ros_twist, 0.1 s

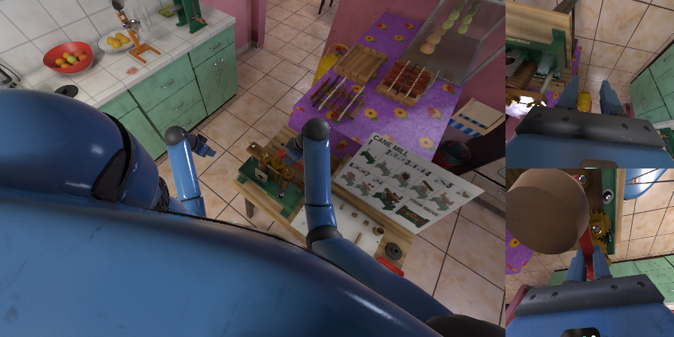R 490 43 1077, 5 19 -98, -97 25 0, 17. L 421 396 1014, 41 -11 -90, 26 97 0, 41. Base. Camera 88 26 1731, 41 19 -89, 41 -91 0

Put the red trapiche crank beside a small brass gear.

right_twist: {linear: {x: 0.008, y: 0.004, z: -0.020}, angular: {x: 0.00, y: 0.00, z: 0.00}}
right_gripper: {position: 0.001}
left_twist: {linear: {x: 0.000, y: 0.000, z: 0.000}, angular: {x: 0.00, y: 0.00, z: 0.00}}
left_gripper: {position: 0.041}
cmd_vel: {linear: {x: 0.000, y: 0.000}, angular: {z: 0.00}}
